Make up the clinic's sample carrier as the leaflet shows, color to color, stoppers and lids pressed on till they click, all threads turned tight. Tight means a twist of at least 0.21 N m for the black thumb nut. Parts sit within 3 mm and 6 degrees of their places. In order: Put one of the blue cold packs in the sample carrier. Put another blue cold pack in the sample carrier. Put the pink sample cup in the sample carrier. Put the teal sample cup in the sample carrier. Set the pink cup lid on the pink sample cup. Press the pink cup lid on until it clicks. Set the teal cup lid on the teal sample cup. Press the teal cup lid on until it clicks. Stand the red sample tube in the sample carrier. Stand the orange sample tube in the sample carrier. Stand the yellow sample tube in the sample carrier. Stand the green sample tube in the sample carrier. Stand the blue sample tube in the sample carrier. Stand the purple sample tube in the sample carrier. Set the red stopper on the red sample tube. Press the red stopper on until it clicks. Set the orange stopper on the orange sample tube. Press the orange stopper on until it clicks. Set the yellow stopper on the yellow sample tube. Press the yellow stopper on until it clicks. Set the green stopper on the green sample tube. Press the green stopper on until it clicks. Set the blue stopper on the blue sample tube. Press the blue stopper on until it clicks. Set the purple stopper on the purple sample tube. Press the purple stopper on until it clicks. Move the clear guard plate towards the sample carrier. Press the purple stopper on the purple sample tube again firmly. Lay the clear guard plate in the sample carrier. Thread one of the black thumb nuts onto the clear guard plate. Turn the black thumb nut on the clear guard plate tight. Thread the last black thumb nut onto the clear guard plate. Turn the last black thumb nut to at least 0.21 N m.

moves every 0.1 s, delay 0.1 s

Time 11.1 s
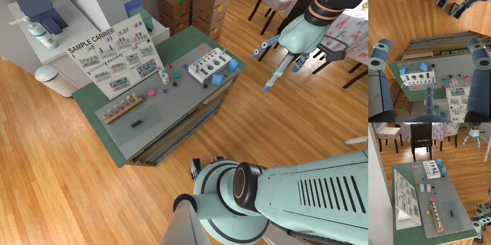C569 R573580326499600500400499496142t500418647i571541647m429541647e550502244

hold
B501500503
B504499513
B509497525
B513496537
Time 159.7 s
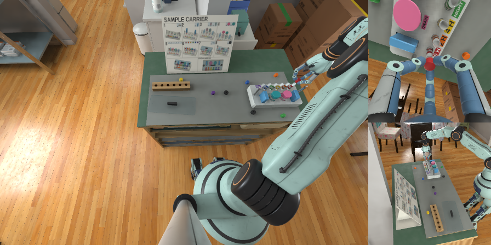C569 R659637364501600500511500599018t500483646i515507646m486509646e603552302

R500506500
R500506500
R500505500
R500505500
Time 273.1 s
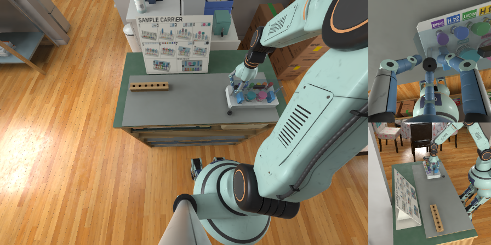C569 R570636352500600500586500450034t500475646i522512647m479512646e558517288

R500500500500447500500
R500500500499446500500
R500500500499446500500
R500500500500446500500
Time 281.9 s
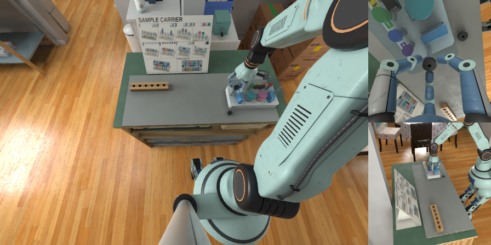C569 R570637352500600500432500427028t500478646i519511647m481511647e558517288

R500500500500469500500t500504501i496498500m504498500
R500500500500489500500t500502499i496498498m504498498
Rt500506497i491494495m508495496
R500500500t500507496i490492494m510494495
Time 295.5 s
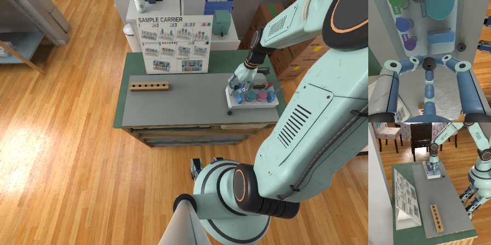C569 R570637352500600500442500419022t500480647i516510647m484509647e558517288

R500500500500504500500t500524488i473483481
R500500500500523500500m525486483
R500499500500542500500
R500499500500550500500t500524487i472483479m526484481
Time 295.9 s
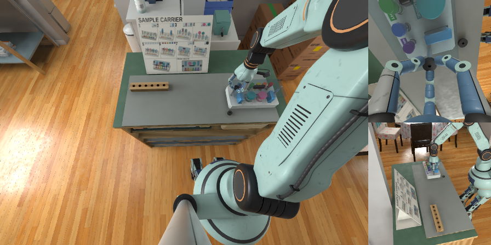C569 R570637352500600500418500443020t500482646i516509647m485510646e558517288

R500500500501553500500t500527485i469481476m529482478
R500500500501553500500t500529482i466479472m532480474
R500499500500552500500t500530481i465479470m533480472
R500499500500553500500
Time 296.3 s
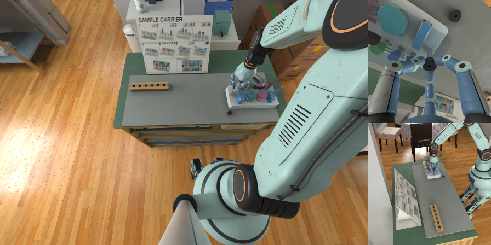C569 R570637352500600500402500519020t500482646i516509646m485510646e558517288

R500499500501553500500
R499499500501553500500
R499499500500552500500
R500499500500552500500
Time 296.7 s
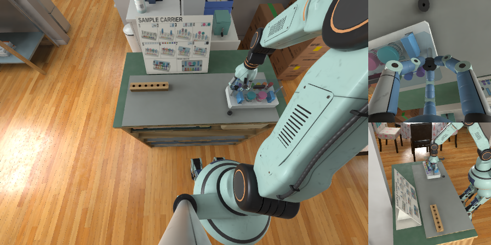C569 R570637352500600500445500584020t500482646i516509646m485510646e558517288

R500499500501553500500
R499499500501553500500
R499499500500553500500
R500499500500552500500
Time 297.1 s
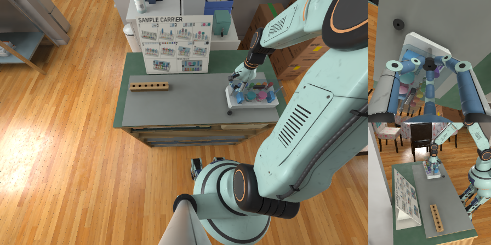C569 R570637352500600500523500597020t500482646i516509646m485510646e558518288

R499499500501552500500
R499499500501553500500
R500499500500551500500
R500499500500538500500t500529482m533479472
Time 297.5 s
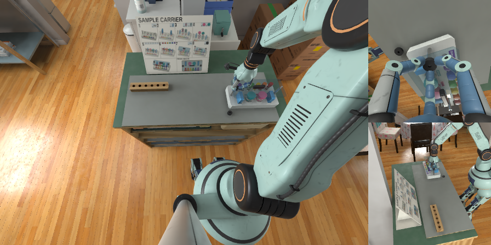C569 R570637352500600500585500552020t500482646i516509646m485510646e558518288

R500499500500525499500
R500499500500519499500t500527484i467480474m530480476
R499499500500518500500t500522489i473483481m524483483
R500499500500518500500m523483483
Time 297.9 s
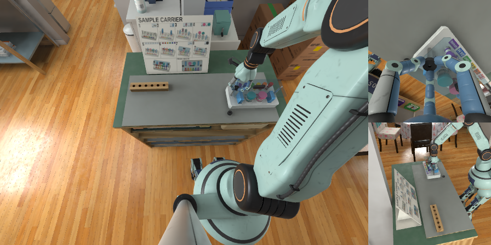C569 R570637352500600500598500521020t500482646i516509646m485510646e558518288

R500499500500518500500t500523488i472482480m525482482
R499499500500518500500t500523488i473484481m524483483
R499499500500518500500t500522488
R499499500500518500500t501525486i470482478m527482480
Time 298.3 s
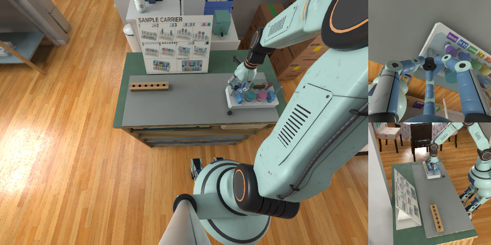C569 R570637352500600500600500493020t500482646i516509646m485510646e558518288

R499499500500518500500t501528484i467481474m529480476
R500499500500518500500t501530481i464480470m532478472
R500499500500519499500
R500499500500518499500t501530482m531477473
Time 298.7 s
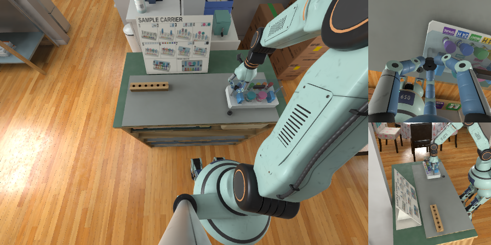C569 R570637352500600499594500466020t500482646i517508646m486511646e558518288

R500499500500518500500
R500499500500519500500
R500499500500518500500
R500499501500513500500
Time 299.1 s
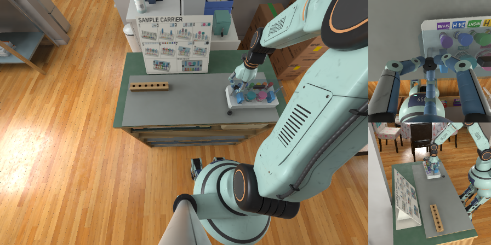C569 R570637352500600499581500442020t500482646i518507646m487511646e558518288

R500499501500509500500t501529482i462483470m529475473
R500499501500507500500
R500499501500506499500t501529482i461484470m528474473
R500499501500506499500
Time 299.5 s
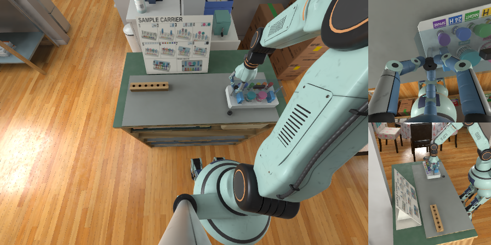C569 R570637352500600499574500433020t500482646i518507646m487512646e558518288

R500499500500506500500
R500499500500507500500t501529482i461484470m528473473
R500499501500507500500
R500499501500507500500t501529482i460485470m527472473
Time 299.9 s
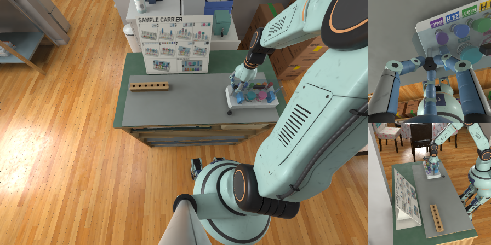C569 R570637352500600500568500427020t500482646i518507646m487512646e558518288

R500499500500507500500t501529482
R500499500500506500500t501529482
R500499500500507500500t501529482i460485470m527472473
R500500500500498500500t502529482
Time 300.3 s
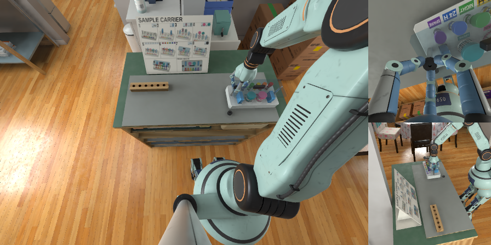C569 R570637352500600500561500421020t500482646i517507646m486511646e558518288

Rt502529482
Rt502529482
Rt502529482
Rt502529482i461485470
Rt501517491i476490486m518484487
Rt500502499i497499499m502498499
Rt500498500i501501500m498501500
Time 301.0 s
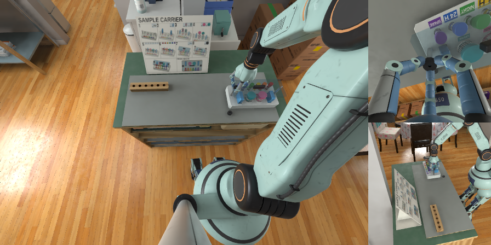C569 R570637352500600500565500424021t500482646i517508647m486511646e558518288

Rt500496500i503502500m496501500
R500500500500501500500t500493500i505504500m493502500
Rt500492500i505505499m492502500
Rt500495500m494502500
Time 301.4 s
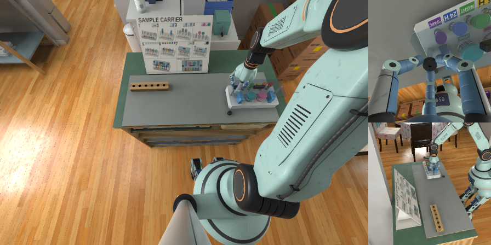C569 R570637352500600500564500423031t500476646i521511647m481513646e558518288

Rt500499500i501502500
R500499500m499500500
R500496500
R500492500
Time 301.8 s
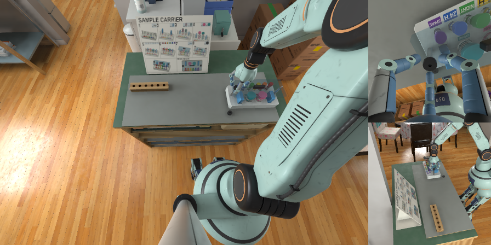C569 R570637352500600500564500423038t500473646i524514647m476514646e558517288

R500489500
R500486498500491500500t500502500i497498499m502499500
R499482493500475500500t500507498i490494496m509495497
R498482486500463500500t500502499i497498499m503498499
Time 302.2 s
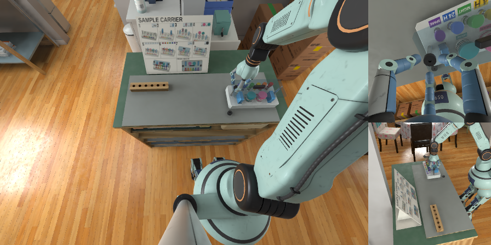C569 R570631351500600500572500431036t500474646i522513646m477513646e557514283

R497488478500459500500t500499501i501501501m499500501
R497495474499459500500t500497501
R497500473499459500500t500498501
R497504474499459501500
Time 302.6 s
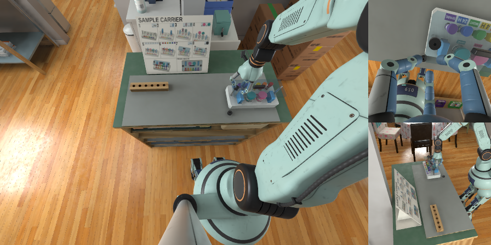C569 R569627342500600501599500485033t500475646i521512646m478512646e556510274

R497507474499458501500i501500500
R497511476499458500500
R497516480500459500500
R497521484500459500500
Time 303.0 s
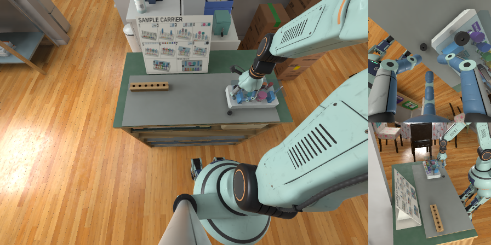C569 R567631331500600500588500547034t500475647i522513647m478513647e555508270

R499524489499458500500
R499528494499465500500
R499534498500479500500
R500534499500491500500
